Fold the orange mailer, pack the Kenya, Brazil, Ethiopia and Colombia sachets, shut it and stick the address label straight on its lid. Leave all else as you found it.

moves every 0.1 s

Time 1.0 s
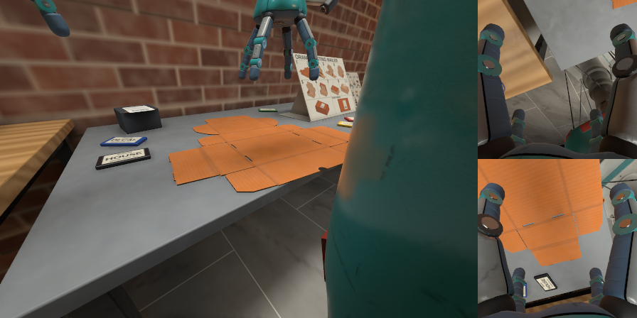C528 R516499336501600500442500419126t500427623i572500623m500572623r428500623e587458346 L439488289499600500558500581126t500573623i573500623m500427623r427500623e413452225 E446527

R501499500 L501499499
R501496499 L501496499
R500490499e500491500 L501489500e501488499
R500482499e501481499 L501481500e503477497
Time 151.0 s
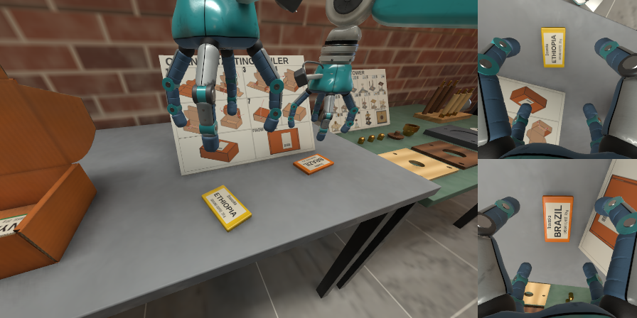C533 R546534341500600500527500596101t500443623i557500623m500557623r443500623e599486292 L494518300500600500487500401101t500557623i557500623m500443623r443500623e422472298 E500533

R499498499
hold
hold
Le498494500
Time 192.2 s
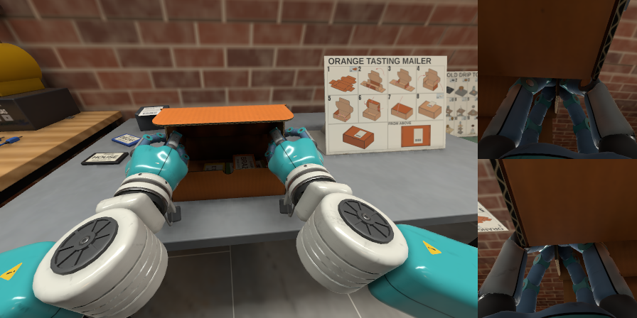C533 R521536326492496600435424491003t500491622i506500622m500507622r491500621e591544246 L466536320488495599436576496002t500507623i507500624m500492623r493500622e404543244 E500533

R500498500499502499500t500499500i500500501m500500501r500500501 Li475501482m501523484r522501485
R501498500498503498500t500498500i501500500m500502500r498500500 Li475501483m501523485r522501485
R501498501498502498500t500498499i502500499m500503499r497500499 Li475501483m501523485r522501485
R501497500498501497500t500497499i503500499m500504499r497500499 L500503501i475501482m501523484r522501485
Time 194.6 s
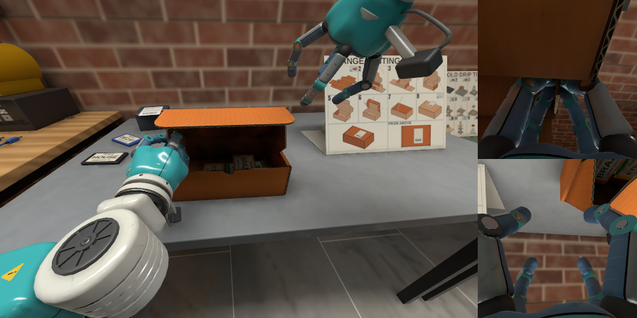C533 R531509326484584552416461537076t500455623i544500623m500544623r456500623e602497287 L466537320488495599435576496002t500507624i507500624m500492623r493500622e404543244 E500533

R453484494475504493500e449444535 Li475502482m502523484r521502485
R452493494476504494500e449453524 Lt501481487i475502482m502523484r521502485
R451499494475503495500e448460516 Li475502482m502523484r521502485
R451504495475503495500e444464510 Li475502482m502523484r521502485
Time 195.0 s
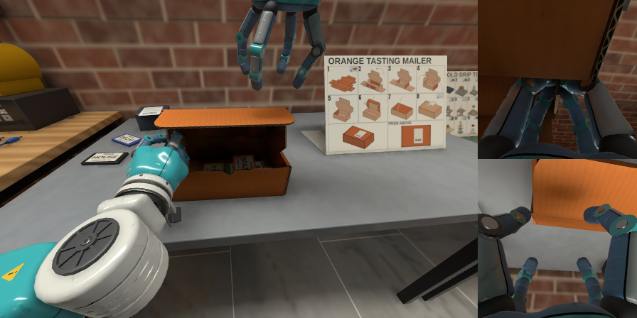C533 R510506323496598518416487552076t500455623i544500623m500544623r456500623e579476298 L466537320488495599435576496002t500507623i507500624m500492623r493500622e404543244 E500533

R455508496477503495500e444471504 Li475502482m502523484r521502485
R464514497483503497500e456488499 Lt501481487i475502482m502523484r521502485
R475519498490502499500e469502498 Lt501481487i475502482m502523484r521502485
R486524499495501500500 Lt501481487i475502482m502523484r521502485
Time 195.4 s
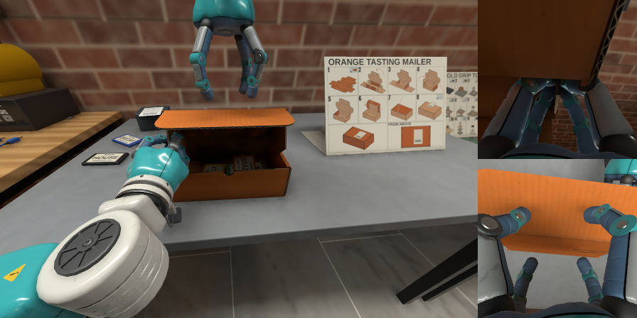C533 R494512321502600491418507557076t500455623i544500623m500544623r456500623e559469299 L466537320488495599435576496002t500507623i507500624m500492623r493500622e405543244 E500533

R492522499 Lt501481487i475502482m502523484r521502485
R497512499 Li475502482m502523485r521502486
Li475502482m502523485r521502486
R500499500 Li475502482m502523485r521502486
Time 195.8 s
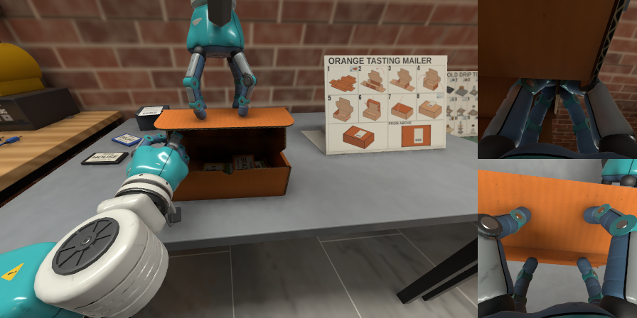C533 R492518321501599490418507557076t500455623i544500623m500544623r456500623e557472298 L466537320488495599435576496002t500507623i507500624m500492623r493500622e404543244 E500533

Li475502482m502523485r521502486
L499500501t500487492i483502489m501516491r514502491
L499498501498498501500t500497498i496500498m500504498r504500498
L498496501497497502500t500501500i501500500m500499500r499500500
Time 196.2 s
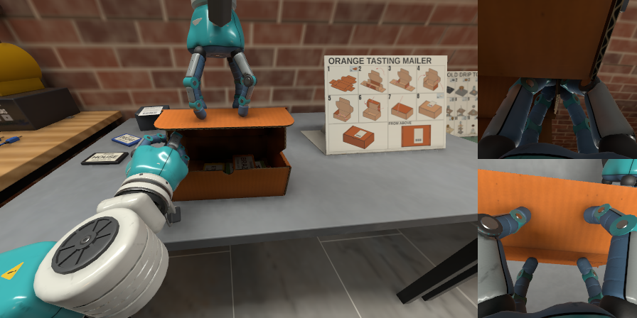C533 R492518321501599490418507557076t500455623i544500623m500544623r456500623e557472298 L466536320487496599435575494003t500508624i508500624m500492623r492500623e405543244 E500533

Ri501500500 L499496501498498502500t500502500i502500500m500498500r498500500
L499496500498498502500t500503500i503500500m500497500r497500500
L499496499498498503500t500505499i506500499m500494500r495500500
L500496497498499503500t500513499i514500499m500485500r485500500
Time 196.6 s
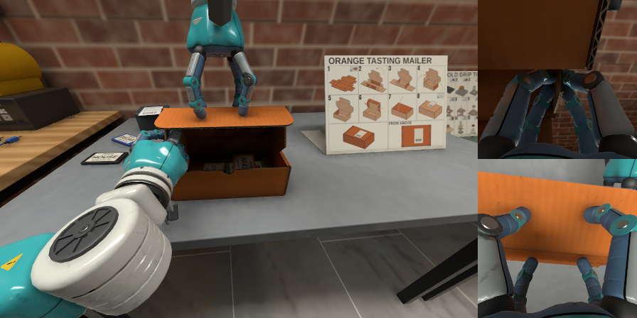C533 R492518321501599490418507557076t500455623i545500623m500544623r456500623e557472298 L465535320484499599432573490011t500512624i511500624m500488623r489500623e406543244 E500533

L501496490497499501500t500520499i520500499m500476499r478500500
L502498482t500524500i525500500m500474500r474500500
L504500475499500500500t500519500i521500500m500480500r480500500
L504502472e501505486
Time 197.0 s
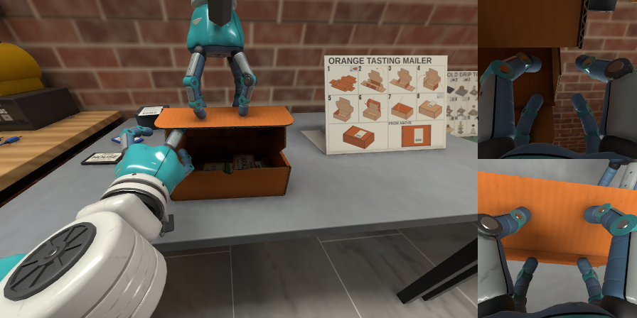C533 R492518321501599490418507557076t500455623i545500623m500545623r456500623e557472298 L466535313483502599431572487061t500537624i535500624m500463623r464500623e407545240 E500533

L504503474e501504488
L495503480499500501500
Ri499500500 L471499488494502502500
L451495498488503502500
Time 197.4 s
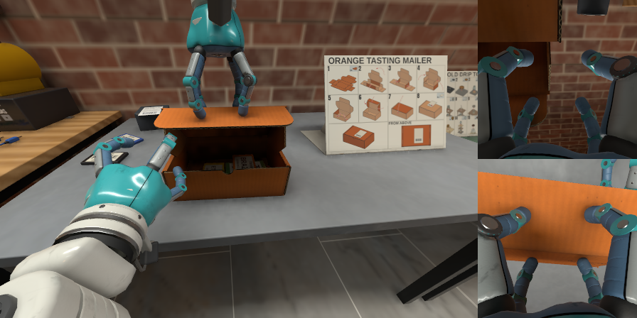C533 R492518321501599490418507557076t500455623i545500623m500545623r456500623e557472298 L461536305484506599430570485070t500542623i542500623m500458623r459500623e401545234 E500533

L454490516480502500500e468487492
L465486530473501499500e495496501
L475485538471503499500e512501517
L482487543472506499500e521500534
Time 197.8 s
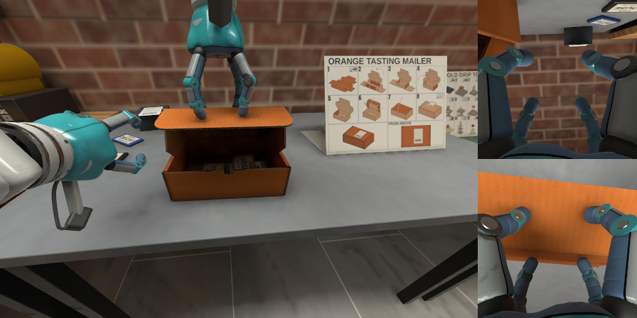C533 R492518321501599490418507557076t500455623i545500623m500545623r456500623e557473298 L445533316487542590430560462070t500542623i542500623m500458623r459500623e395542236 E500533

L490488548474511501500e515489550
L499488554478519504500e503474559
L505488559480525505500
L509489559481526505500
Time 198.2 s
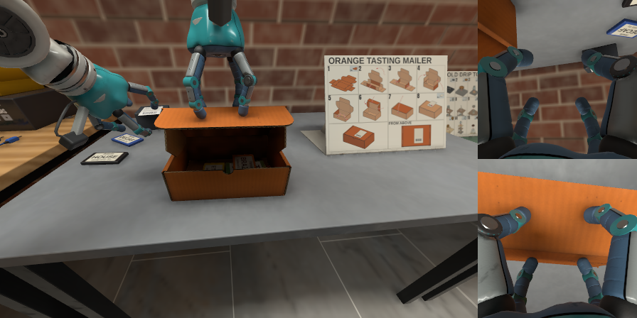C533 R492518321501599490418507557076t500455623i544500623m500545623r456500623e557472298 L443528340505571570417542463070t500542623i542500623m500458623r459500623e398531260 E500533

Ri501500500 L518491553486527504500
L533496544493530502500
L545502533499531501500
L553506523504529499500
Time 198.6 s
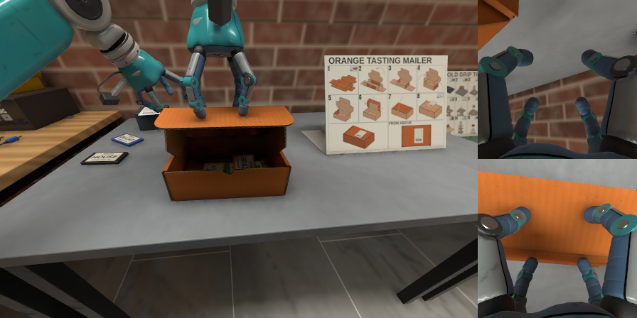C533 R492518321501599490418507557076t500455623i545500623m500545623r456500623e557472298 L456527360529580553406535497070t500542623i542500623m500458623r459500623e404517278 E500533

L556508518506528498500e530493515
L557508516507528498500e534492515
L558509516507529497500
Ri499500500 L559510516507529497500
